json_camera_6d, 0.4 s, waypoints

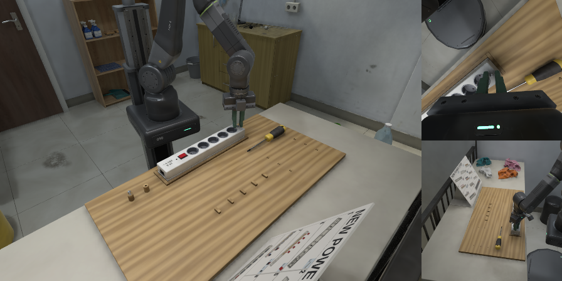R 102 -64 920, 3 82 58, 99 -9 8, 14. Base. Camera 556, -3 -82 -58
{"arm": {"position": [0.102, -0.064, 0.920], "rotation": [-0.113, -0.570, 0.814, 0.993, -0.089, 0.075], "gripper": 0.014}, "base": [0.000, 0.000, 0.000]}

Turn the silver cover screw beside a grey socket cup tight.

{"arm": {"position": [0.102, -0.063, 0.920], "rotation": [-0.694, -0.396, 0.602, 0.719, -0.423, 0.551], "gripper": 0.014}, "base": [0.000, 0.000, 0.000]}
